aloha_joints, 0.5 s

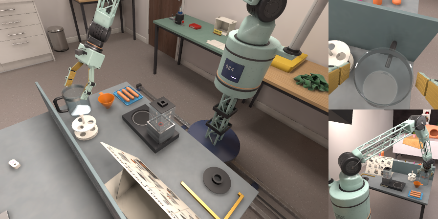R joints 35 63 93 -78 -25 41, 917 -447 143, 60 8 -79, 13 -99 0, 147. Torso joints 344. Camera 1118 428 767, -53 -52 -68, -75 66 7
[0.608, 1.104, 1.621, -1.357, -0.436, 0.710, 0.83, 0.344]

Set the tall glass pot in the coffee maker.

[0.601, 1.126, 1.601, -1.325, -0.438, 0.684, 0.83, 0.344]
